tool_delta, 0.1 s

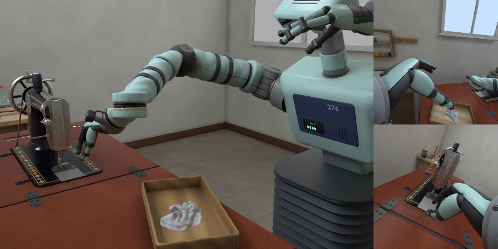R -267 308 829, -45 89 -11, -52 -15 84, 9, tips 13 24 104, 13 55 105, 5 36 62. L 190 30 613, -69 56 45, 67 29 68, 81, tips 13 10 103, 18 -89 104, 3 -89 105. Camera 390, 0 27 96, 100 1 0

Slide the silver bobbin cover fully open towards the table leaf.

R495540530499500501501t500499500i500501500m500500500 L500501500500500500500
